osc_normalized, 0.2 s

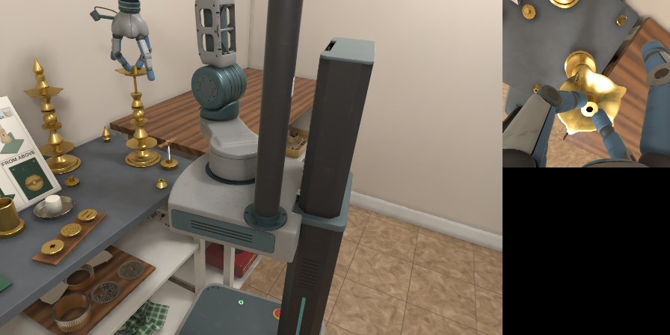R 493 -223 294, 12 -4 -99, -38 -92 0, 15, tips 0 -11 157, 97 0 156, 0 23 157, -98 0 156. Base. Camera -184 729 579, 24 -84 -49, -95 -30 6

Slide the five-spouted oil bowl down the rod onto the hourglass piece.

[0.001, 0.007, -0.110, -0.012, 0.016, -0.001, 1.00, 0.000, 0.000, 0.000, 0.000, 0.000, 0.000, 0.000, 0.000, 0.000, 0.000, 0.000, 0.000, 0.000, 0.000, 0.000]
